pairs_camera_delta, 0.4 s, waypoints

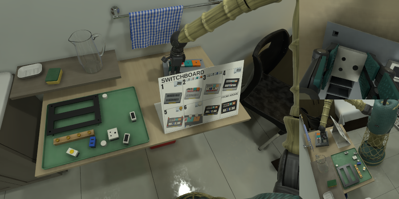R 145 -162 1007, 0 57 82, -6 -82 57, 46. Base. Camera 800, 0 -57 -82

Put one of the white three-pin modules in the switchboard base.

position x=+0 y=+1 z=+0 rotation rx=-0.2 ry=+0.5 rz=+0.6 grip=+11 | base forward=+0 left=+0 turn_left=-0.1
